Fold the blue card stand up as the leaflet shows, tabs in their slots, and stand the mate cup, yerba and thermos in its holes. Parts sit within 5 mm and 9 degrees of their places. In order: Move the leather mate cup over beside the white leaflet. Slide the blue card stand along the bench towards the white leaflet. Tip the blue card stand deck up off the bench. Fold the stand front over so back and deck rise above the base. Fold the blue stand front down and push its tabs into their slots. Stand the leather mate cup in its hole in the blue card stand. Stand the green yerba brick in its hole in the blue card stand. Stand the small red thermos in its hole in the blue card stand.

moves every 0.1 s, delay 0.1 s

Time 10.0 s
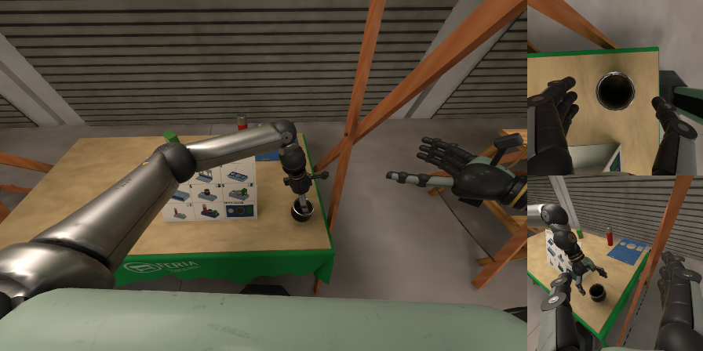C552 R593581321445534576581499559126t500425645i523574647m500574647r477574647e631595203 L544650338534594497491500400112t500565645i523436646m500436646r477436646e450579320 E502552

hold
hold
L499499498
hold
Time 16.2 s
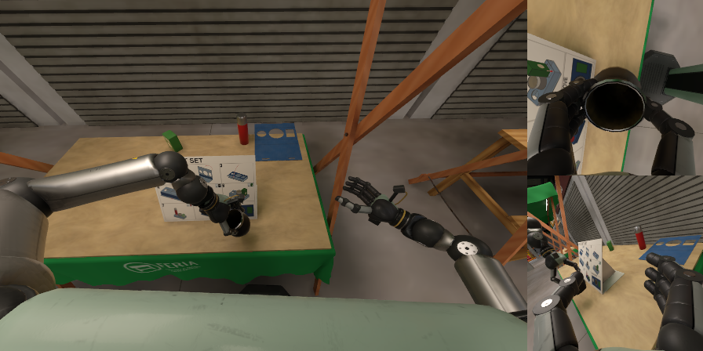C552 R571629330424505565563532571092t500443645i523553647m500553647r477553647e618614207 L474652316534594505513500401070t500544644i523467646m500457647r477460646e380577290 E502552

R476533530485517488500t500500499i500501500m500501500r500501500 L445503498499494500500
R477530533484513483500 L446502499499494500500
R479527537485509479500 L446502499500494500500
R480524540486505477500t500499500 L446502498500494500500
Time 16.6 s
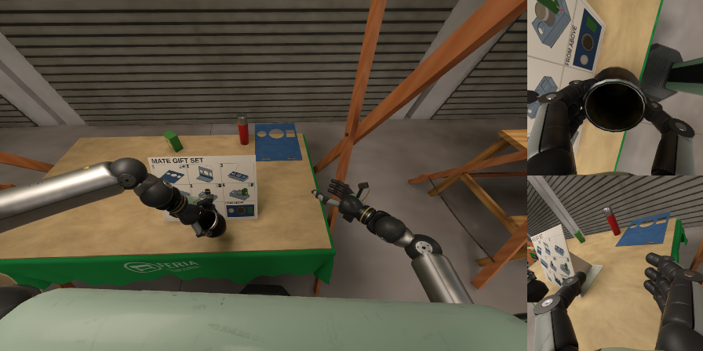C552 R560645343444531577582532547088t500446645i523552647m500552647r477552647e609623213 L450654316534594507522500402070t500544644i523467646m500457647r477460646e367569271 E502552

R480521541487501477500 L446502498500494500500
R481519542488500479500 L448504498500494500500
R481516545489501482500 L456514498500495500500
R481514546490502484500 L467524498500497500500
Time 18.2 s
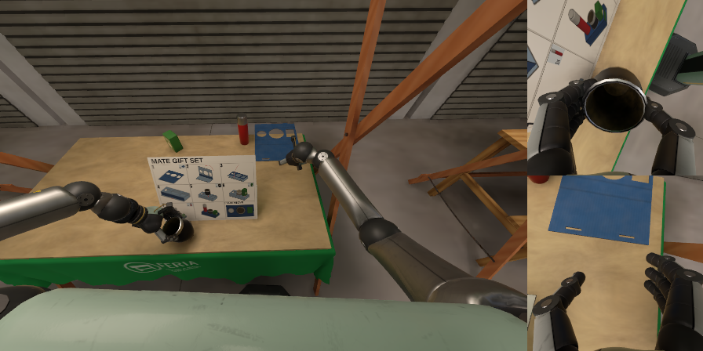C552 R537665399496582557597489523089t500445645i523552647m500552647r477552647e580617288 L416668315533594511534500406070t500544644i523467646m500457647r477461646e359561253 E502552

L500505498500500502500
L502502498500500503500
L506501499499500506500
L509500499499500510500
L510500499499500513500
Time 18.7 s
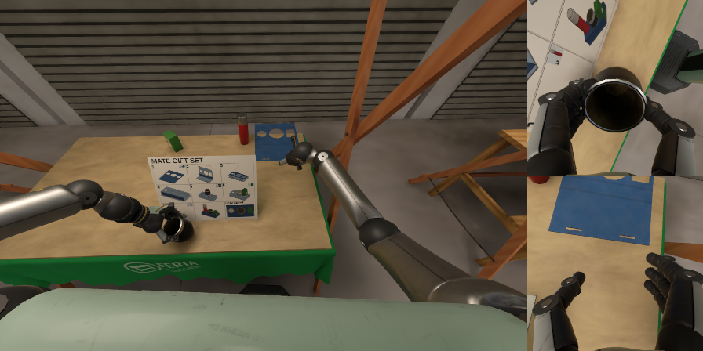C552 R537665398496582556597489523089t500445645i523552647m500552647r477552647e581617287 L417668315529595511534500406070t500544644i523467646m500457647r477460646e360562254 E502552

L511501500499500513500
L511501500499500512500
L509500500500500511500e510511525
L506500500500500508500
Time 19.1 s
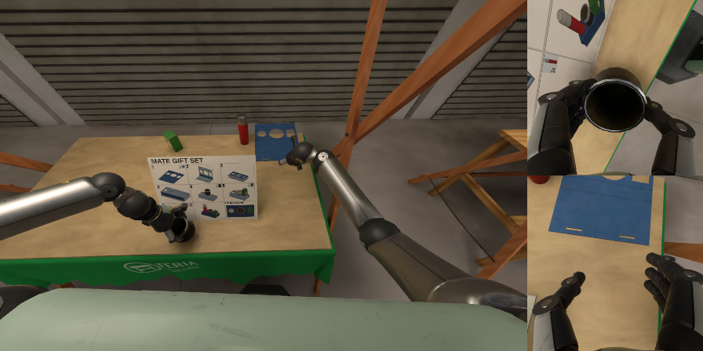C552 R537665398496582556597489523089t500445645i523552647m500552647r477552647e581618287 L421669315512599509533505406070t500544644i523467646m500457647r477460646e363568262 E502552

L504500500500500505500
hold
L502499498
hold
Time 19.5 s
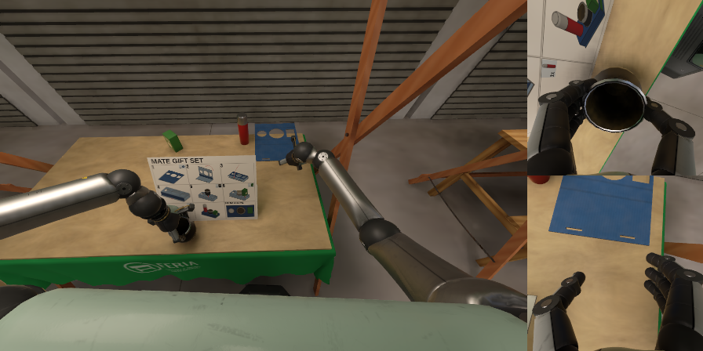C552 R537665398496582556597489523089t500445645i523552647m500552647r477552647e581618287 L423669315504600509533507406070t500544644i523467646m500457647r477460646e366570268 E502552

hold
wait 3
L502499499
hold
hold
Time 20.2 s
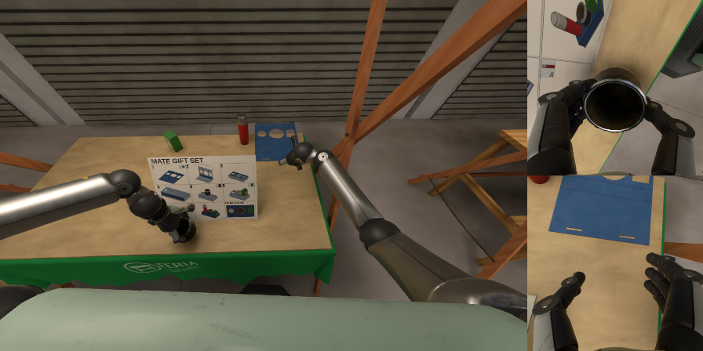C552 R537665398496582556597489523089t500445645i523552647m500552647r477552647e581618287 L423669315503600509533507406070t500544644i523467646m500457647r477460646e366570268 E502552

hold
L501500499
L501501499t500484499i500507499m500511499r500508499
L501501499t500495500i500503500m500504500r500503500
Lt500501500i500499500m500499500r500499500
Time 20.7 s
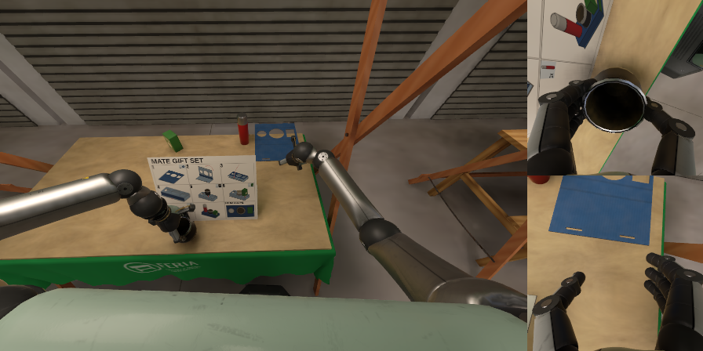C552 R537665398496582557597489523089t500445645i523552647m500552647r477552647e581618287 L423669315503600509533507406070t500544644i523466646m500457647r477460646e366570268 E502552

hold
L500501499t500501500i500499500m500499500r500499500
Li500499500
Lt500503500i500497500m500497500r500497500
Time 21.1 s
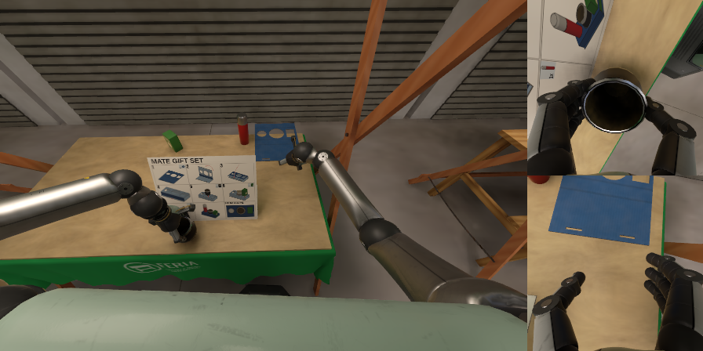C552 R537665398496582556597489523089t500445645i523552647m500552647r477552647e581618287 L423670315504600509533507406074t500546644i523464647m500455647r477458646e366571268 E502552

Lt500507500i500491500m500493500r500493500
Lt500510500i500482499m500490499r500488500
Lt500511501i500478499m500489500r500488500
Lt500511501m500489500r500489500
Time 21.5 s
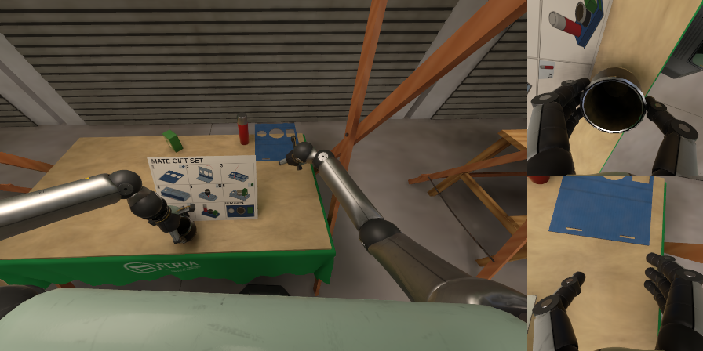C552 R537665398496582556597489523089t500445645i523552647m500552647r477552647e581618287 L423670315504600509533507406091t500554644i523449647m500446647r477448647e366571268 E502552

Lt500509501i500490500m500491500r500491500
Lt500505500m500495500
Lm500499500r500497500
Lm500501500
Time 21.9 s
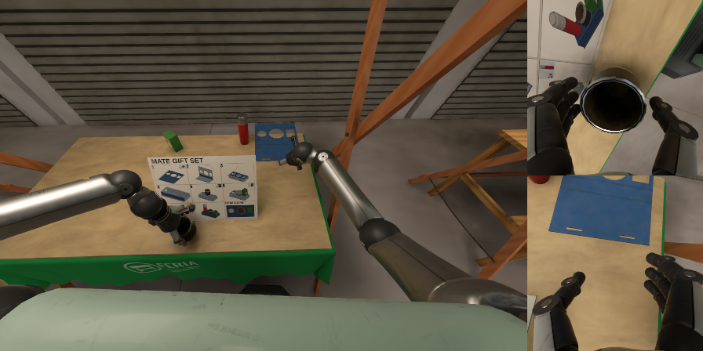C552 R537665398496582556597489523089t500445645i523552647m500552647r477552647e581618287 L423670315504600509533507406107t500562645i523439646m500437647r477439647e366571268 E502552

hold
L501497499
L501489499
L501479499
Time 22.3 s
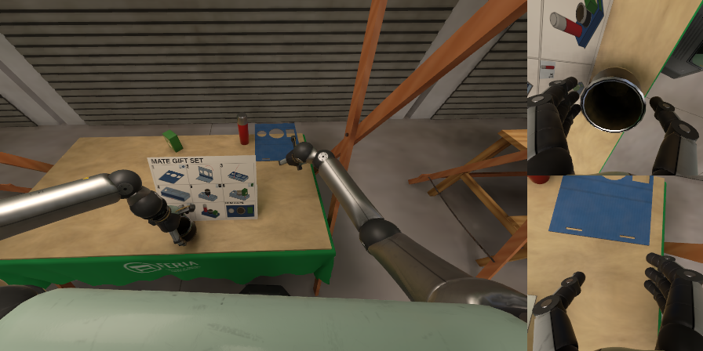C552 R537665398496582556597489523089t500445645i523552647m500552647r477552647e581618287 L423669315504600509533507406106t500562645i523439646m500439647r477439647e366570268 E502552

L501467499
L502459499
L506455500500502497500
L511456501500504494500
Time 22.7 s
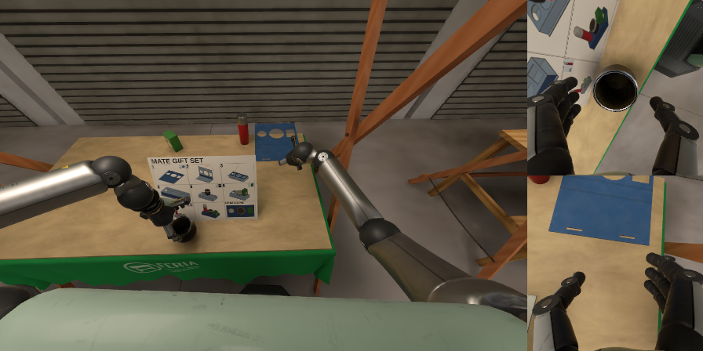C552 R537665398496582556597489523089t500445645i523552647m500552647r477552647e581618287 L424654315504599509532507406106t500562645i523439646m500439647r477439647e365566267 E502552

L519456503500506490500
L527457505500508486500
L532457506500509483500
L533458506500510483500
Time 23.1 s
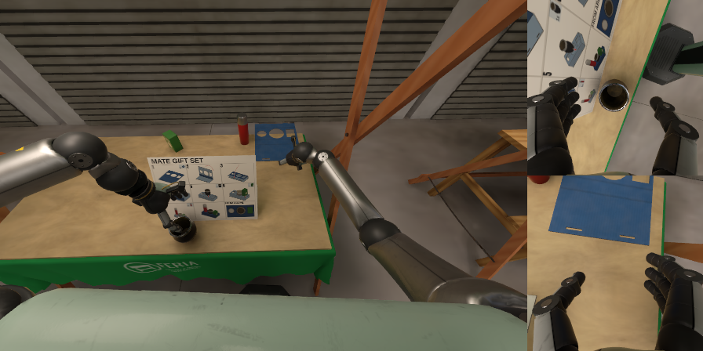C552 R537665398496582556597489523089t500445645i523552647m500552647r477552647e581618287 L435633318526596508522502402106t500562645i523439646m500439647r477439647e363559264 E502552

L533458506501511483500
L533460506501510482500
L531461506501509482500
L529464505500509484500e502496508
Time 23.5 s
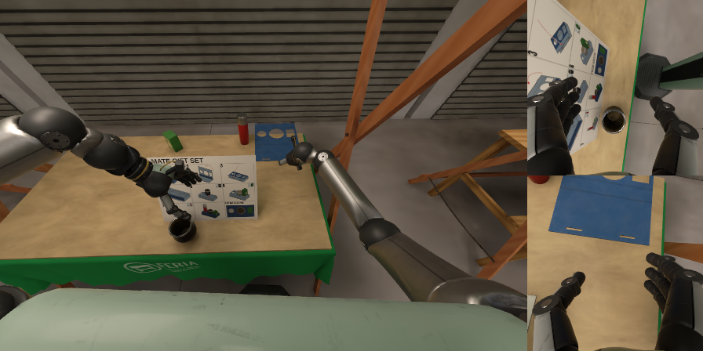C552 R537665398496582556597489523089t500445645i523552647m500552647r477552647e581618287 L448617320548588504509500400106t500562645i523439646m500439647r477439647e362557264 E502552

L523472504500507488500
L515481503500505492500
L508490501
hold
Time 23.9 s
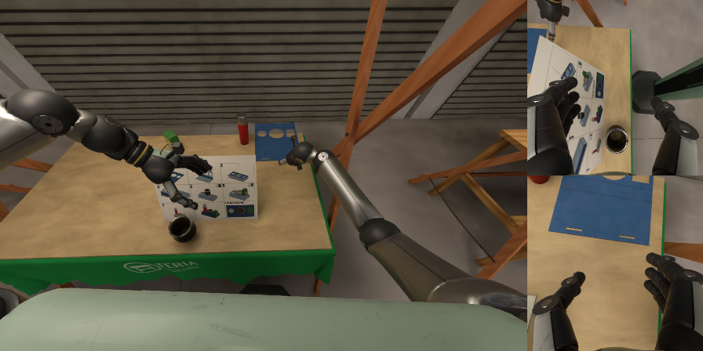C552 R537665398496582556597489523089t500445645i523552647m500552647r477552647e581618287 L456606322561579499499500400106t500562645i523439646m500439647r477439647e363556267 E502552

hold
hold
B504501500
B514504500
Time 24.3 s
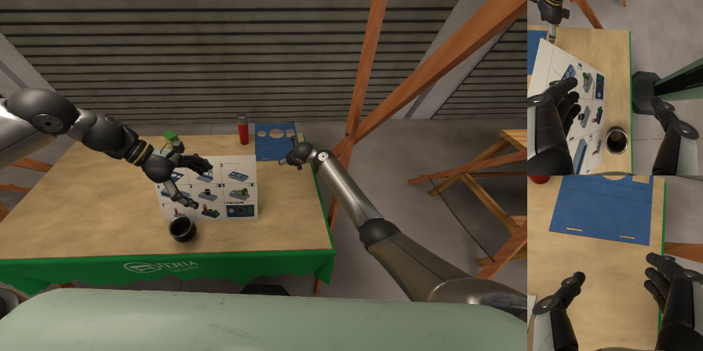C552 R537665398496582557597489523089t500445645i523552647m500552647r477552647e581618287 L457606322561579499499499400106t500562645i523439646m500439647r477439647e363556267 E502552

B526509500
L500501504500500499500 B536512499
B538512499
L499501501500500500500 B532510500
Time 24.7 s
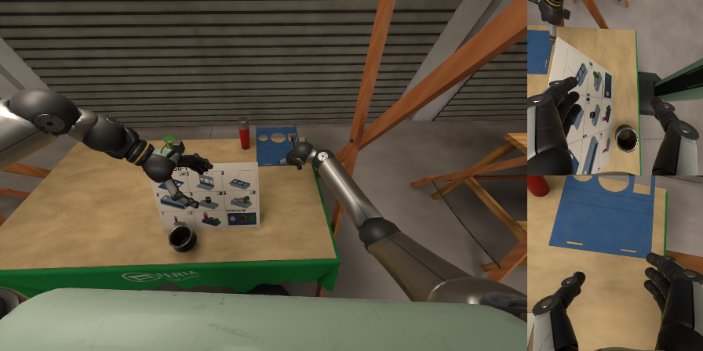C552 R537665399496582557597489523089t500445645i523552647m500552647r477552647e581617286 L457606323562579500499500400106t500562645i523439646m500439647r477439647e364556266 E502552

B521507500
L503495491
hold
B499499500
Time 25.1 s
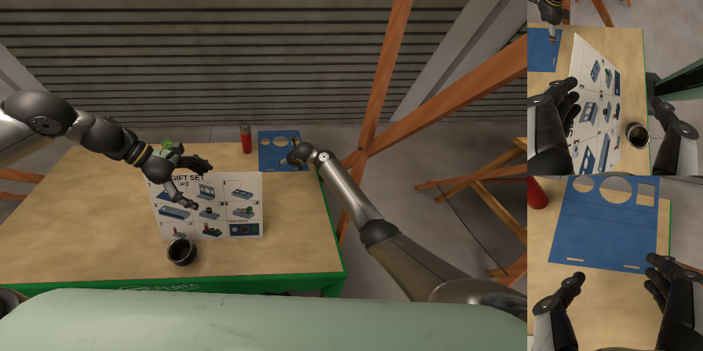C552 R537665397496583556597489523089t500445645i523552647m500552647r477552647e582618285 L457606321562579499499500400106t500562645i523439646m500439647r477439647e364556265 E502552

B502500500
B504501500
B505502500
B506502500
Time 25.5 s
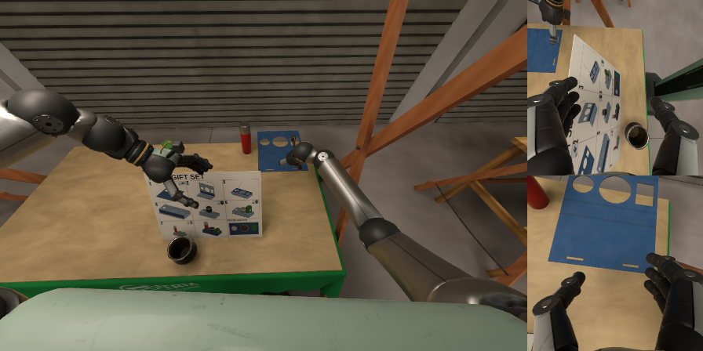C552 R537665398496582556597489523089t500445645i523552647m500552647r477552647e581617287 L457606323562579500499500400106t500562645i523439646m500439647r477439647e363556267 E502552

B506502500
B506502500
B507502500
B508503500
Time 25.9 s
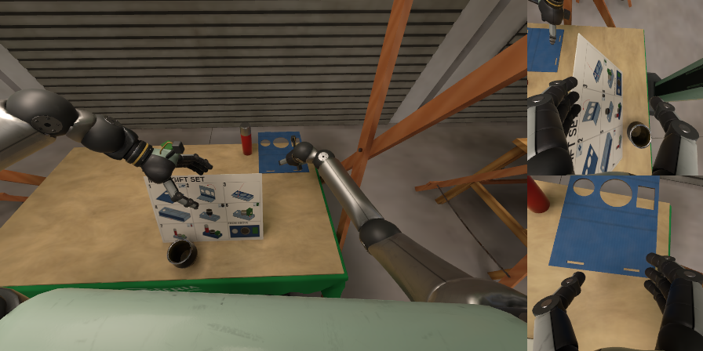C552 R537665398496582557597489523089t500445645i523552647m500552647r477552647e581618287 L457606322562579500499500400106t500562645i523439646m500439647r477439647e363556267 E502552

B508503500
B509503500
B509503500
B509503500
